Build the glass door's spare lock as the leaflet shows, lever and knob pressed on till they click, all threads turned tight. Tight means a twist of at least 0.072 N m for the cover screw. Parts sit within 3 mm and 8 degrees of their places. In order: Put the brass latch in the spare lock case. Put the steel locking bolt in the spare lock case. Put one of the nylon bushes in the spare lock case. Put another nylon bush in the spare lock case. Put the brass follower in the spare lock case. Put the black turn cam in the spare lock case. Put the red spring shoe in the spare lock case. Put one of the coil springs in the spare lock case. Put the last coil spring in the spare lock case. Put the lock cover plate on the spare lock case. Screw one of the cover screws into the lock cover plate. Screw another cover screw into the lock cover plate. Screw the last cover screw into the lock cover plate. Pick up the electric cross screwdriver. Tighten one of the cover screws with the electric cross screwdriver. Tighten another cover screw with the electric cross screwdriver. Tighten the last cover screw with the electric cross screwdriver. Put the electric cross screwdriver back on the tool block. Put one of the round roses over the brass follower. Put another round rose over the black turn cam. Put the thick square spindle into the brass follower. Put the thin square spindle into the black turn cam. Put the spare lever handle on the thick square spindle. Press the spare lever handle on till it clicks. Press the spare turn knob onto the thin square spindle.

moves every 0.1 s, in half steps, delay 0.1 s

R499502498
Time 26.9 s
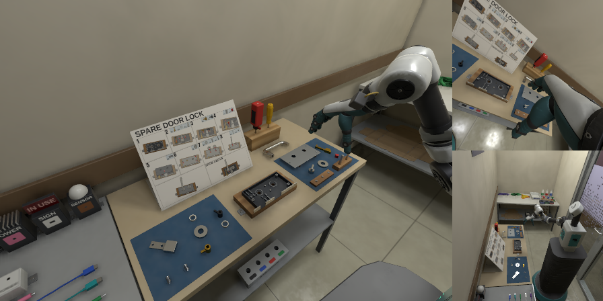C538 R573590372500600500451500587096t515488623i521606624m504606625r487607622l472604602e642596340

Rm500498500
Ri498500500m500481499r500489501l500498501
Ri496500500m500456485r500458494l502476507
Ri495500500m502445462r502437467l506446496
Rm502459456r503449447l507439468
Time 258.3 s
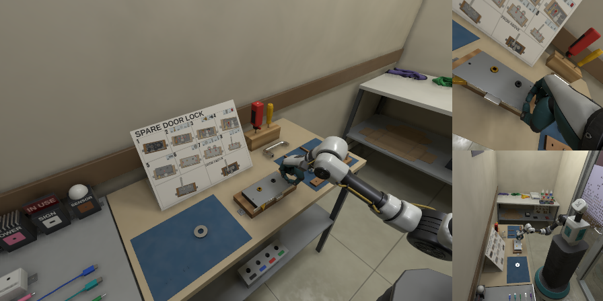C538 R557652391492600495442500582000t519536607i519554608m506545564r490542557l478541552e631631322

R502500499
R502502499
Rt500505497
Rt500504497i501497498
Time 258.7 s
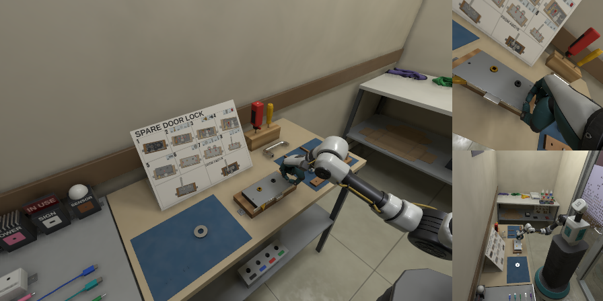C538 R558652391492600495442500582000t519536607i519554608m506545564r490542557l478541552e632631322

Rt499503498m500500501r500500501l501500501
Rm500499502r500500502
Ri500497499m500499503l501499502
Rr500500502
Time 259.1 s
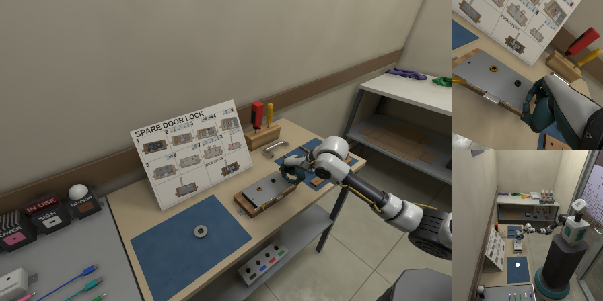C538 R558652391492600495442500582000t518536607i519554608m506544565r490542558l478541553e632630322

hold
hold
hold
hold
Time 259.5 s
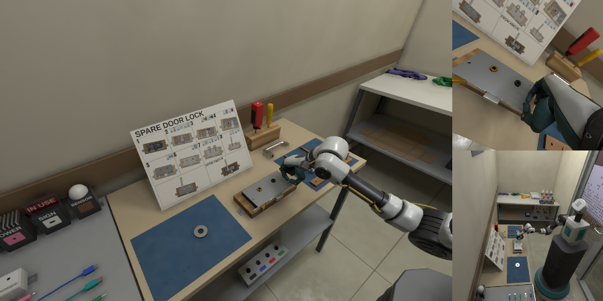C538 R558652391492600495442500582000t518536607i519554608m507544567r490542560l479540554e632630322

hold
hold
R499502498
hold
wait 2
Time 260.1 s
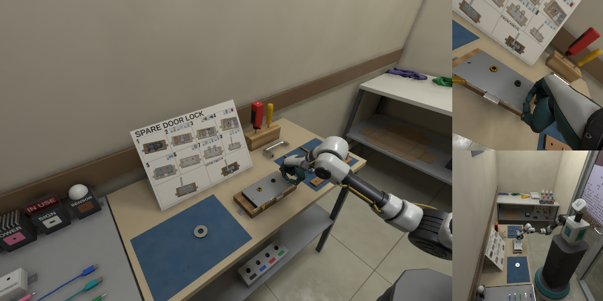C538 R558652391492600495442500582000t518536607i519554608m507544567r490542560l479540554e632631322

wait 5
R500500497
hold
R499498498
R498498497
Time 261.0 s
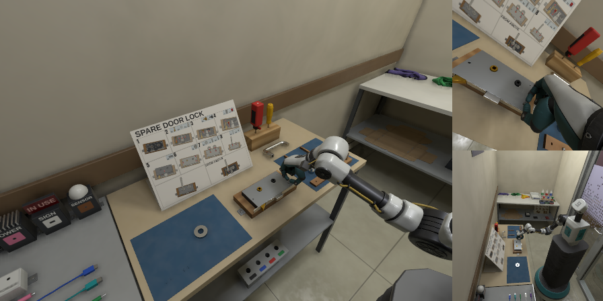C538 R558652391492600495442500582000t518536607i519554608m507544567r490542560l479540554e632630322

hold
hold
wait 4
R499502498
hold
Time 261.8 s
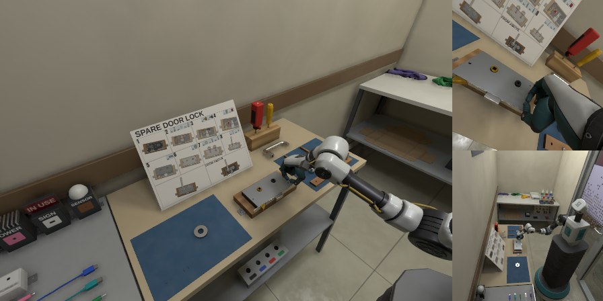C538 R558651391492600495442500582000t518536607i519554608m507544567r490542560l479540554e631631322

R499504498
hold
hold
hold
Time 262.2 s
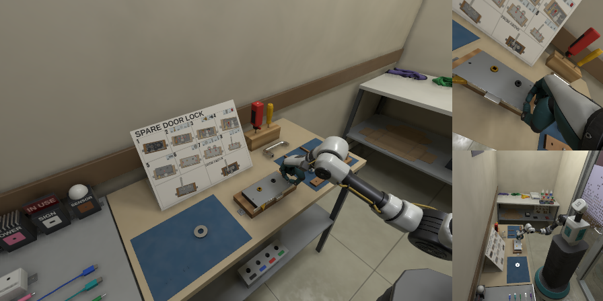C538 R558652391492600495442500582000t518536607i519554608m507544567r490542560l479540554e631631322

R502502499
hold
R499504498
hold
hold
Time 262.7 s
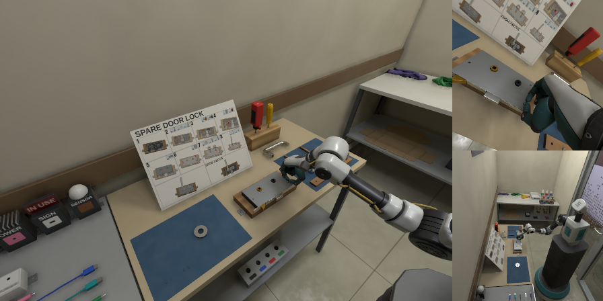C538 R558652391492600495442500582000t518536607i519554608m507544567r490542560l479540554e632631322

R499502498
hold
hold
R499500498
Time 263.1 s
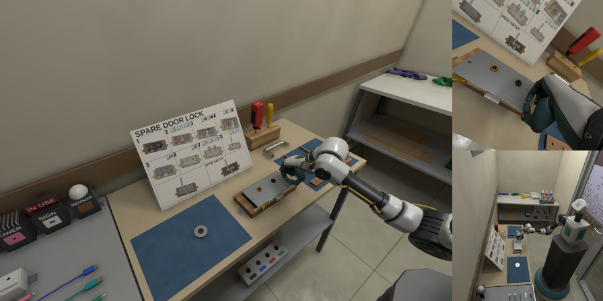C538 R558652391492600495442500582000t517536607i519554608m507544567r490542560l479540554e631631321

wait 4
Rt500502499
Rt500501500i500499499
Rt500499500i500501500
Rt500497500i500503500
Rt500495500i499506500
Rt500496500i499508500m500500502r500500502l500500502
Rt500498500m500500505l500500503
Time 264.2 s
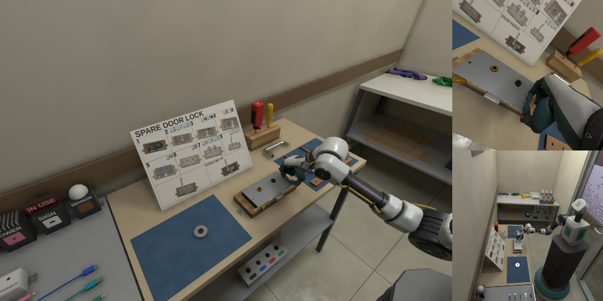C538 R558652391492600495442500582004t517532607i518558608m506544568r490542560l479540554e631631321

Rm500500505r500500503
Rm500499503
R499496498m500500502r500500502l500500502
R499488498m500500502r500500502
